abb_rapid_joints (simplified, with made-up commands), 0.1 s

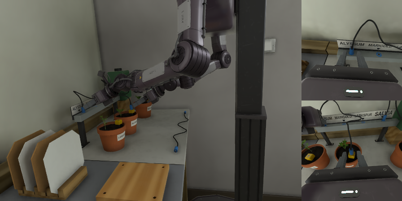R joints -8 4 -62 86 46 -17 4, 412 93 950, 85 23 -47, 27 -96 1, 32. L joints -9 25 -25 97 31 -29 24, 552 283 983, 86 23 -46, 25 -97 -2, 32. Torso joints 932. Base. Camera -110 897 1165, 47 -86 -21, -88 -46 -8
T_ROB_R: MoveAbsJ [-7.8,3.6,-62.4,86.5,46.0,-16.8,3.8], v10, fine, tool0;
T_ROB_R: g_MoveTo 32.5;
T_ROB_L: MoveAbsJ [-8.9,25.2,-24.8,97.2,30.8,-29.1,23.8], v10, fine, tool0;
T_ROB_L: g_MoveTo 32.4;
Set_torso [932.1];
Set_base [0.0,0.0,0.0];

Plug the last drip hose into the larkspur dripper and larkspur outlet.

T_ROB_R: MoveAbsJ [-10.4,7.4,-63.7,93.9,47.0,-21.7,-1.5], v300, fine, tool0;
T_ROB_L: MoveAbsJ [-13.6,28.9,-25.3,104.8,30.5,-33.9,19.9], v400, fine, tool0;
Set_base [-0.1,0.0,0.0];
